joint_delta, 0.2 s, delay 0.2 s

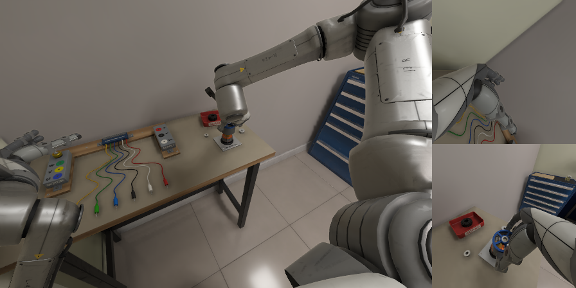R joints 108 73 -113 116 -120 77 -24, 612 -338 113, 45 12 -88, 26 -97 -1, 33, tips 14 17 126, 17 84 126, 7 48 68, -11 47 60. L joints 25 22 -26 138 -17 -84 132, 617 171 238, 81 -58 -9, -57 -81 15, 104, tips 9 10 133, 25 -112 135, 7 -113 135, -11 -113 131. Torso joints 624. Base. Head -27 41. Camera 130 -39 510, 67 -34 -66, -45 -89 0

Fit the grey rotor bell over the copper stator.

R466479500449481476497485t501522495i502480494m500500500r500499500 L500500500501500500500500 B500500500
